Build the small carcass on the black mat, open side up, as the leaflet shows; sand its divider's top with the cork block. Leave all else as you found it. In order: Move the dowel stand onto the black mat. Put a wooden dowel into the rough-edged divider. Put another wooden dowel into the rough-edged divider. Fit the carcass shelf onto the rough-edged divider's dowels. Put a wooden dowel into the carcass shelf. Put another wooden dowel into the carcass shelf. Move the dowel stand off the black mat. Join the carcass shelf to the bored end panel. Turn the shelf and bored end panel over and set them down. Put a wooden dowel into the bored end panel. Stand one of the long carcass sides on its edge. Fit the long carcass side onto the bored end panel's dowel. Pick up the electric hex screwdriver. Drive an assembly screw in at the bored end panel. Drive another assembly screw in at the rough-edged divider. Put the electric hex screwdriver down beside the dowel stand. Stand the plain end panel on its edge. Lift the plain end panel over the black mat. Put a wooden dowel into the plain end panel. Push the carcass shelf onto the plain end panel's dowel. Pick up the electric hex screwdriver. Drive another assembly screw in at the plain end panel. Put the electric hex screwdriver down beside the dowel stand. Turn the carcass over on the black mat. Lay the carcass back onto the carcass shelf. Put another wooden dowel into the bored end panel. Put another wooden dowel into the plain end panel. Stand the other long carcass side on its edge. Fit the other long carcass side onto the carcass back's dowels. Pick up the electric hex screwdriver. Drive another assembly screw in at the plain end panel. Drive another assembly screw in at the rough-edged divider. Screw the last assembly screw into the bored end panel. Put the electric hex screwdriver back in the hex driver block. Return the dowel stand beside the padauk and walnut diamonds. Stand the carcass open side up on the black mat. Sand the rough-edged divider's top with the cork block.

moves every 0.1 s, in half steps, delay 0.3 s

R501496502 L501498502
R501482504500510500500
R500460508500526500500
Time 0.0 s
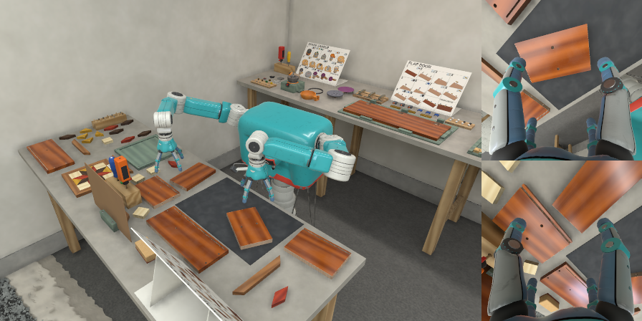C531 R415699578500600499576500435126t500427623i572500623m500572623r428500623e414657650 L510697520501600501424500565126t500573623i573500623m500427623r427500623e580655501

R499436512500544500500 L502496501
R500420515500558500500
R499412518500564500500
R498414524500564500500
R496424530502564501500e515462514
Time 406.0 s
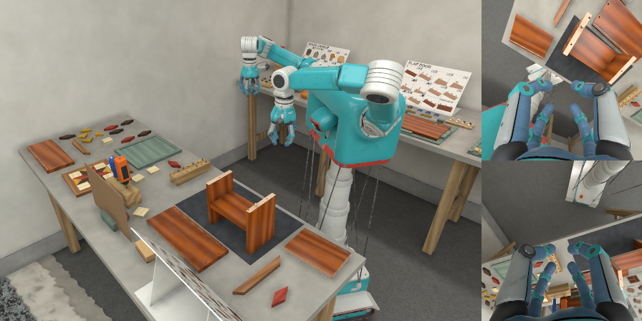C531 R498637623500600500470500405030t500478623i521500623m500522623r478500623e512603691 L529637508500600500419500442041t500528623i527500623m500473623r473500623e590572468

R501498498 B559486601
B556489597
B553492591
B548495581
B541497573
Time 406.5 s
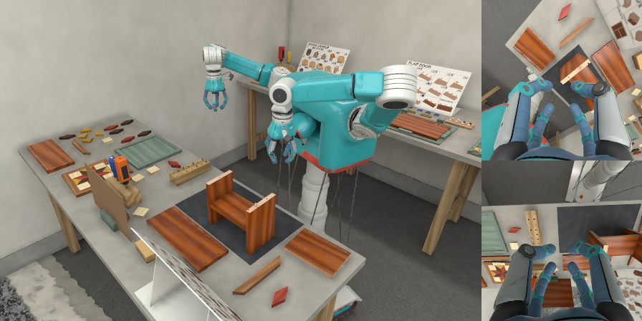C531 R464637582500600500499500400030t500479623i521500623m500522623r478500623e459603652 L527637481500600500438500421041t500528623i527500623m500473623r473500623e597572460

B532499559
R505496505 B523500541
L505496505500500500500 B513502522
R506496508500502500500
R506496508 L502494507
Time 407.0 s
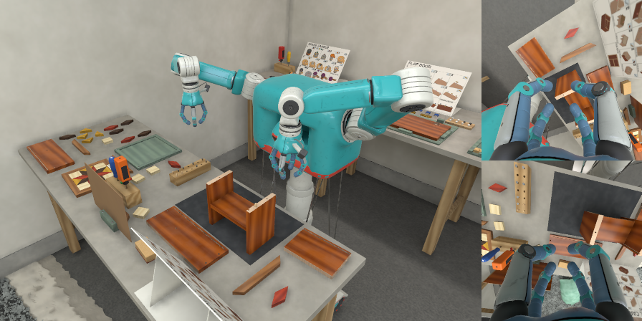C531 R450637552500600501519501402030t500479623i521500623m500522623r478500623e432603619 L531638464500600500455500411041t500528623i527500623m500473623r473500623e604572457

hold
L498498499
hold
hold
hold
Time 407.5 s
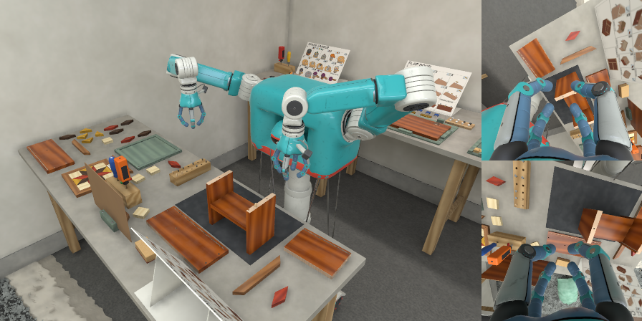C531 R449637550500600501519501402030t500478623i521500623m500522623r478500623e430603617 L532637463500600500456500410041t500528623i527500623m500473623r473500623e604572457

R501498502 L501498502 B500500500
R500506500e497518497 L500506500e501522490
R500520500e494540492 L500520500e501546480
R502532501e494554492 L502532501e502562478
R502542501e494562492 L502542501e500570477
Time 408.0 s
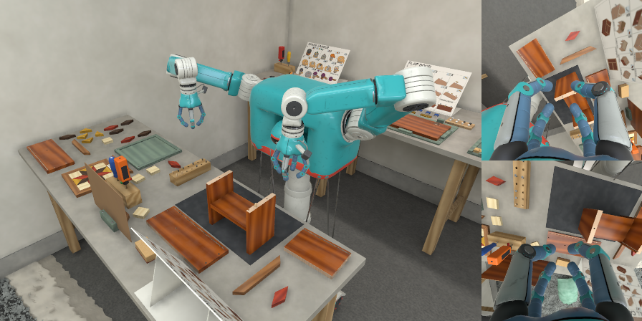C531 R449638550500600500519500402030t500478623i521500623m500522623r478500623e430604617 L532638463500600500456500410041t500528623i527500623m500473623r473500623e604574456

R501548502e493564494 L502548501e498572477
R502544501e495556495 L502544501e499564481
R500538500e497548495 L502538501e499556487
R501536502e497548495 L501536502e497556489
R501536502e497550495 L501538502e497556489
